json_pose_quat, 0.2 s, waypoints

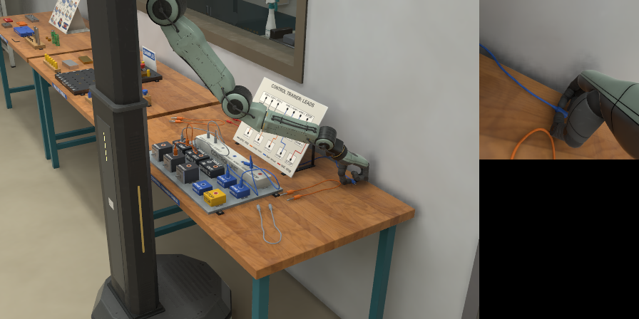R 650 -381 -2, 8 -2 -100, 97 -22 9, 2, tips 22 41 128, 24 72 131, 8 52 89, -13 49 80. Base. Camera -783 -1843 1078, 48 76 -44, 85 -53 1
{"arm": {"position": [0.650, -0.381, -0.002], "rotation": [0.034, 0.780, 0.624, 0.026], "gripper": 0.002, "thumb": [0.022, 0.041, 0.128], "index": [0.024, 0.072, 0.131], "middle": [0.008, 0.052, 0.089], "ring": [-0.013, 0.049, 0.080]}, "base": [0.000, 0.000, 0.000]}

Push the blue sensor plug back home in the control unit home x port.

{"arm": {"position": [0.650, -0.381, -0.003], "gripper": 0.000, "index": [0.025, 0.067, 0.131], "middle": [0.008, 0.053, 0.090]}}
